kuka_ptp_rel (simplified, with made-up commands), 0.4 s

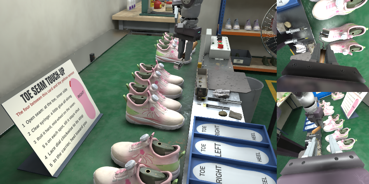R joints 29 44 52 27 -132 -96 -127, 497 -244 301, -5 87 -49, 99 -1 -11, 40. L joints -31 43 29 72 -3 35 -84, 468 -48 188, 5 0 -100, 89 -46 4, 21. Torso joints 849. Base. Camera 448 915 512, 19 -87 -46, -98 -21 0

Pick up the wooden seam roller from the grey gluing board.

R: PTP_REL {A1 -6.30, A2 -8.41, A3 11.13, A4 6.84, A5 3.99, A6 9.87, A7 -4.14}
L: PTP_REL {A1 4.77, A2 1.05, A3 -2.06, A4 -1.12, A5 6.78, A6 7.79, A7 11.91}
L: GRIP(0.0)
